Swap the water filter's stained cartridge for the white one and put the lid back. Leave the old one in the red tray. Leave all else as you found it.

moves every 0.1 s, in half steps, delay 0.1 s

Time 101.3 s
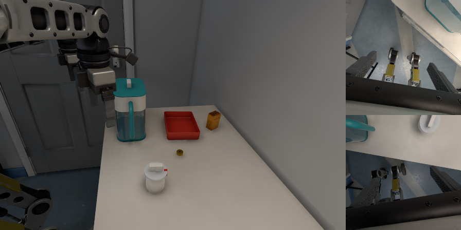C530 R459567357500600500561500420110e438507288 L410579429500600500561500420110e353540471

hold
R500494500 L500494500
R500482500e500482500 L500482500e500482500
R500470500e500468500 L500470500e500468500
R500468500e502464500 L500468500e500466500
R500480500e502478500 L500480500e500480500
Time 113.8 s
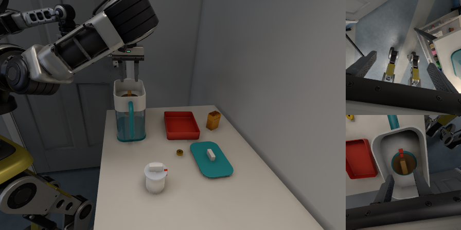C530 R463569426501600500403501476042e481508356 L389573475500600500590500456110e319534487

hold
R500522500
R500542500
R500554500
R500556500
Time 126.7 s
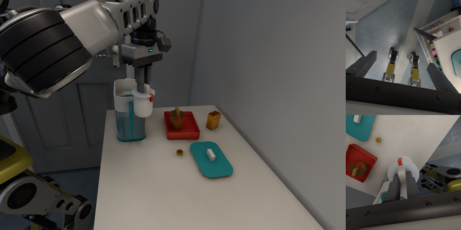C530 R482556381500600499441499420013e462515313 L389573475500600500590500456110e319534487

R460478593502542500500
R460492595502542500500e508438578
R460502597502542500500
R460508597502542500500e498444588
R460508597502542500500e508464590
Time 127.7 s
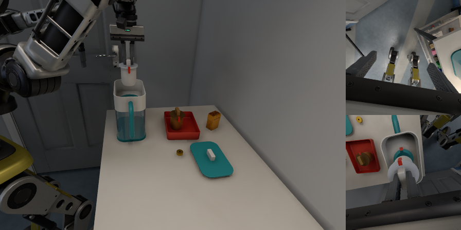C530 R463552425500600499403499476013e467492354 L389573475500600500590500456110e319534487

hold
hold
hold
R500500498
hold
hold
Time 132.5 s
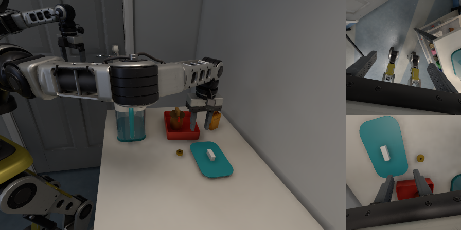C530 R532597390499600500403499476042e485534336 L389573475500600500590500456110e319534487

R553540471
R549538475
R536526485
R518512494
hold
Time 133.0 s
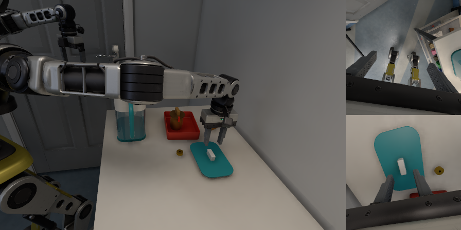C530 R544606384499600500403499476042e488536342 L389573475500600500590500456110e319534487

hold
hold
hold
R500520500
R500538498
R500550498
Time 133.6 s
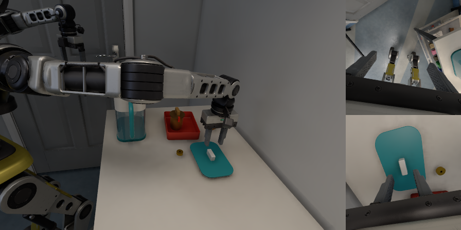C530 R544608384500600500403500476042e488536342 L389573475500600500590500456110e319534487

R502552500
R500548500
R500538502
R500520502
hold
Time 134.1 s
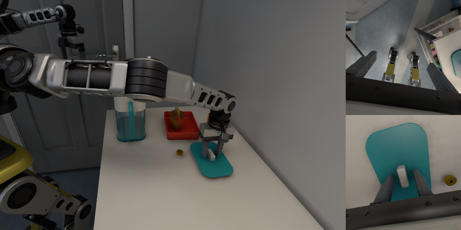C530 R544620384500600500403500476042e489537347 L389573475500600500590500456110e319534487

R500500500
hold
hold
hold
R500500500500500500460
R500500500500500500460
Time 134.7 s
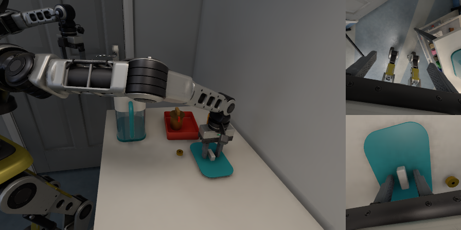C530 R544621384500600500403500476038e489538347 L389573475500600500590500456110e319534487

R500500500500500500478
hold
R500486500
R500462500
R492438506e491506466
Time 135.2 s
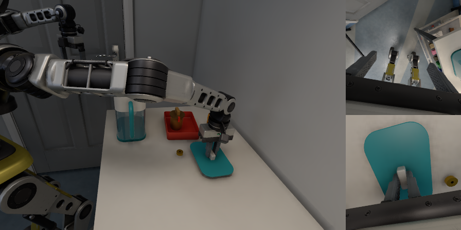C530 R544619384500600500403500476015e489538347 L389573475500600500590500456110e319534487

R474422513e487530450
R457416521
R441418529
R433420534
R431422534
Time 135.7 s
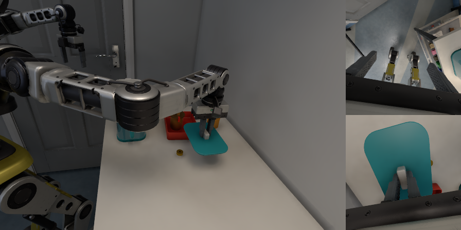C530 R534599389500600500403500476015e486547336 L389573475500600500590500456110e319534487

R429422532
R429424534
R429422534
R429422534
R425426536
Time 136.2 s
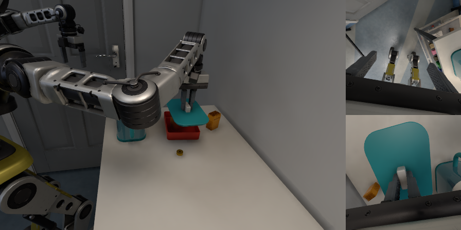C530 R516578398501600500403501476015e486545336 L389573475500600500590500456110e319534487

R421434540
R415448544
R407466548
R403480550
R401492549
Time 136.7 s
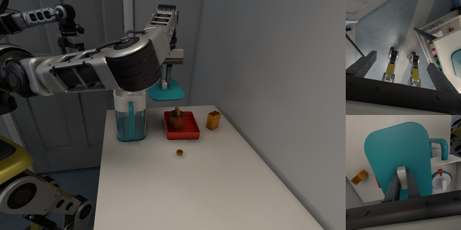C530 R494564410501600500403501476015e485527339 L389573475500600500590500456110e319534487

R401498549
R399498551e487442546
R403504550
R413520544
R433532532
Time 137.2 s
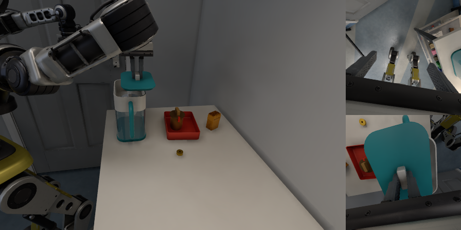C530 R469564422501600500403501476015e481510350 L389573475500600500590500456110e319534487

R464538517
R488538506
R498532502
R500522500
R498510500
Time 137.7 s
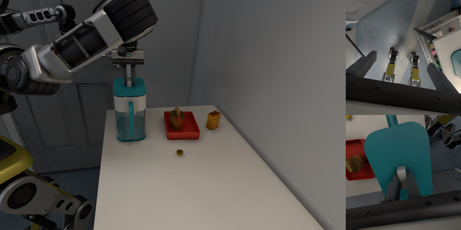C530 R463573426500600500403500476015e480507357 L389573475500600500590500456110e319534487

hold
hold
R500504500500500500527
hold
hold
hold
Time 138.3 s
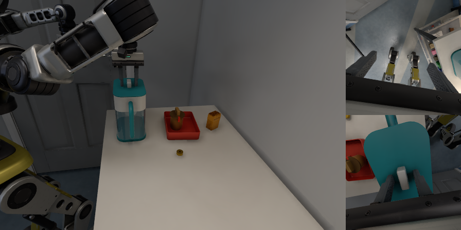C530 R463574426500600500403500476042e481507357 L389573475500600500590500456110e319534487

R500498500
R500480500
R500454498
R494430488
R489420472
R477432445e495508450
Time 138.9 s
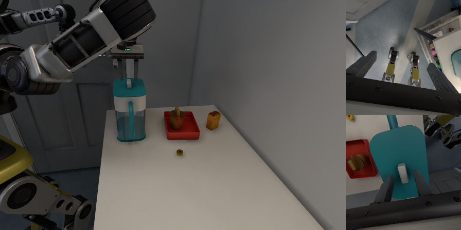C530 R462565425500600500403500476042e479505354 L389573475500600500590500456110e319534487

R470454425
R472472427
R477482443
R487490468
R496498488
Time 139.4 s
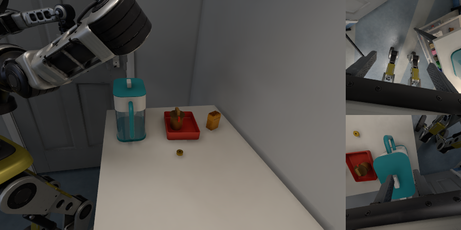C530 R456553409500600501403500476042e478510341 L389573475500600500590500456110e319534487

hold
hold
hold
hold
hold
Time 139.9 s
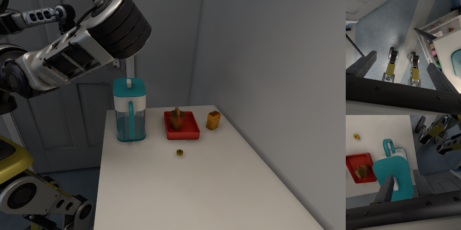C530 R455553407500600500403500476042e479511340 L389573475500600500590500456110e319534487

hold
hold
hold
hold
hold
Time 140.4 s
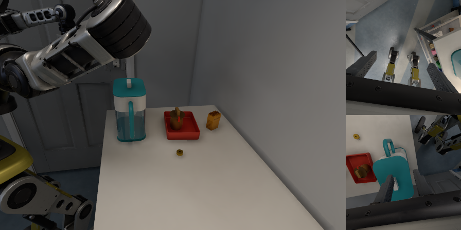C530 R455553407500600500403500476042e479511340 L389573475500600500590500456110e319534487

done
